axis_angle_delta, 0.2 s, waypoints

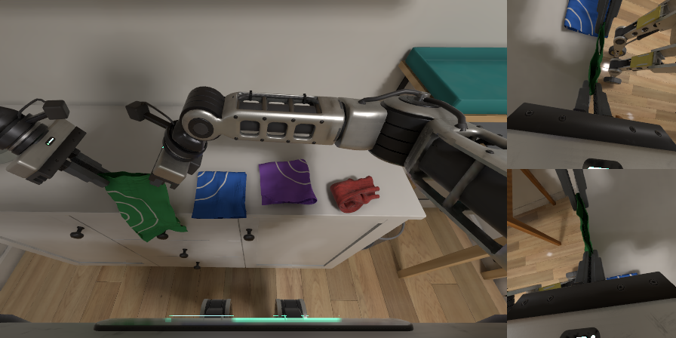R 351 200 919, -3 62 -78, 100 -3 -6, 3. L 351 314 920, -6 -50 -87, -100 2 6, 9. Base. Head 0 54. Camera 113 0 1285, 58 0 -81, 0 -100 0

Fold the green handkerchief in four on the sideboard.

right position: 2.0 -0.1 -1.4; rotation: 0.16 0.99 0.00 0.4; gripper: 0.3
left position: 2.1 -0.1 -1.3; rotation: -0.19 0.97 -0.15 0.3; gripper: 0.0
